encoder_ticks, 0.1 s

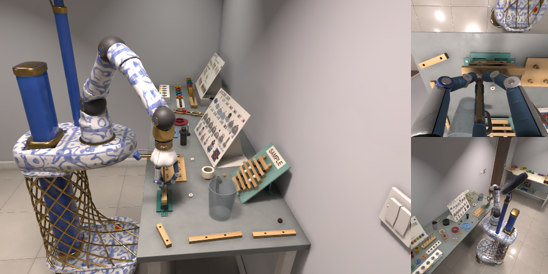R joints 51 33 0 95 0 52 -111, 367 -386 111, -1 0 -100, 49 87 -1, 13, tips 0 -14 146, 13 7 146, -12 7 145. Torso joints 573. Base. Camera 371 -1182 701, 15 88 -45, 99 -14 5
2629,2429,2046,3125,2043,2640,781,13,0,-14,146,13,7,146,-12,7,145,573,0,0,2048

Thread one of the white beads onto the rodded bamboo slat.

2633,2434,2048,3133,2046,2622,778,0,0,-14,145,12,6,145,-11,6,145,573,0,0,2048
